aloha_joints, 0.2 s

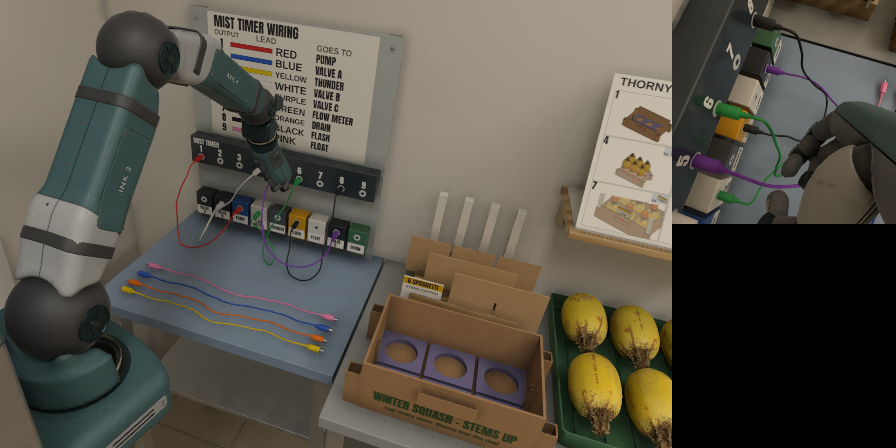R joints -10 29 93 38 110, 667 138 245, 36 64 -68, 8 -75 -66, 8, tips 18 31 106, 18 63 108, 6 44 74. Torso joints 705. Camera -190 -500 779, 76 39 -52, 50 -86 9
[-0.180, 0.514, 1.622, 0.661, 1.922, 0.08, 0.018, 0.031, 0.106, 0.018, 0.063, 0.108, 0.006, 0.044, 0.074, 0.705]

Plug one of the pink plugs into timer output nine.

[-0.196, 0.399, 1.769, 0.612, 1.788, 0.10, 0.018, 0.029, 0.106, 0.018, 0.064, 0.108, 0.006, 0.044, 0.075, 0.705]
